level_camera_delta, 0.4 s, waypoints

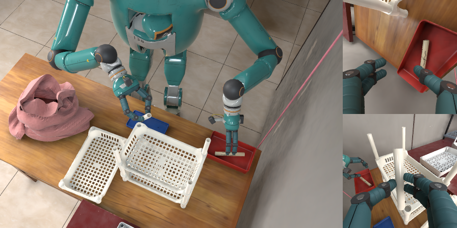R -66 930 489, 54 44 -72, -80 0 -60, 10, tips 0 -14 145, 12 13 146, -12 13 146. L 252 1095 449, 6 83 -55, 8 55 83, 50, tips 0 34 145, 12 -33 147, -12 -33 147. Base. Camera 1222, 2 88 47, 100 -3 0

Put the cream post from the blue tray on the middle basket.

R497504496498501499490t500514493i500488495m500487495 L500500500500500500501t500500500i500500500m500500500 B500500500
